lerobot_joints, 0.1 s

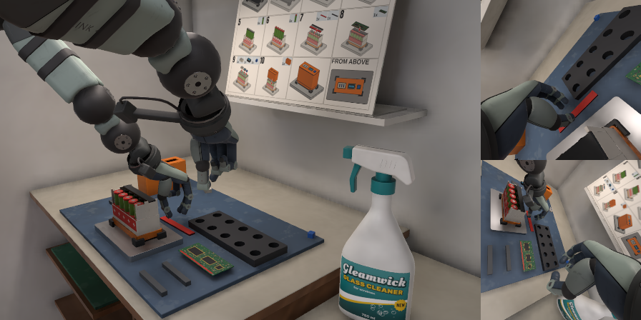R joints 156 46 33 116 33 -20 -57, 476 -193 177, 0 1 -100, 76 65 0, 10, tips 15 23 90, 15 56 91, 6 37 62, -8 33 56. L joints 138 -12 28 106 29 2 24, 531 47 44, 0 0 -100, -99 -11 0, 18, tips 13 -24 105, 20 -55 105, 5 -54 105, -8 -34 55. Torso joints 711. Base. Camera 192 -672 378, 55 79 -28, 81 -58 -2
{"right_j1.pos": 156.4, "right_j2.pos": 46.2, "right_j3.pos": 33.1, "right_j4.pos": 116.4, "right_j5.pos": 32.6, "right_j6.pos": -20.2, "right_j7.pos": -57.3, "right_grip.pos": 13, "right_thumb_x.pos": 14.5, "right_thumb_y.pos": 23.2, "right_thumb_z.pos": 90.5, "right_index_x.pos": 14.8, "right_index_y.pos": 55.5, "right_index_z.pos": 91.3, "right_middle_x.pos": 5.5, "right_middle_y.pos": 36.7, "right_middle_z.pos": 62.5, "right_ring_x.pos": -8.2, "right_ring_y.pos": 33.5, "right_ring_z.pos": 55.5, "left_j1.pos": 138.5, "left_j2.pos": -12.1, "left_j3.pos": 27.8, "left_j4.pos": 106.0, "left_j5.pos": 28.6, "left_j6.pos": 1.9, "left_j7.pos": 24.4, "left_grip.pos": 23, "left_thumb_x.pos": 12.6, "left_thumb_y.pos": -23.8, "left_thumb_z.pos": 104.6, "left_index_x.pos": 19.6, "left_index_y.pos": -55.2, "left_index_z.pos": 105.2, "left_middle_x.pos": 5.0, "left_middle_y.pos": -54.4, "left_middle_z.pos": 105.1, "left_ring_x.pos": -8.3, "left_ring_y.pos": -33.5, "left_ring_z.pos": 55.1, "t1.pos": 711.0, "forward.pos": 0.0, "left.pos": 0.0, "turn_left.pos": 0.0}

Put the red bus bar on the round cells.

{"right_j1.pos": 156.3, "right_j2.pos": 46.2, "right_j3.pos": 33.1, "right_j4.pos": 116.4, "right_j5.pos": 32.6, "right_j6.pos": -20.2, "right_j7.pos": -57.2, "right_grip.pos": 13, "right_thumb_x.pos": 14.5, "right_thumb_y.pos": 23.1, "right_thumb_z.pos": 90.5, "right_index_x.pos": 14.7, "right_index_y.pos": 55.5, "right_index_z.pos": 91.2, "right_middle_x.pos": 5.5, "right_middle_y.pos": 36.7, "right_middle_z.pos": 62.6, "right_ring_x.pos": -8.2, "right_ring_y.pos": 33.5, "right_ring_z.pos": 55.5, "left_j1.pos": 135.9, "left_j2.pos": -11.4, "left_j3.pos": 28.3, "left_j4.pos": 105.8, "left_j5.pos": 30.0, "left_j6.pos": 4.4, "left_j7.pos": 24.2, "left_grip.pos": 22, "left_thumb_x.pos": 12.7, "left_thumb_y.pos": -24.1, "left_thumb_z.pos": 104.6, "left_index_x.pos": 19.5, "left_index_y.pos": -55.1, "left_index_z.pos": 105.2, "left_middle_x.pos": 5.0, "left_middle_y.pos": -54.6, "left_middle_z.pos": 105.1, "left_ring_x.pos": -8.3, "left_ring_y.pos": -33.5, "left_ring_z.pos": 55.3, "t1.pos": 711.0, "forward.pos": -0.1, "left.pos": 0.2, "turn_left.pos": 0.0}
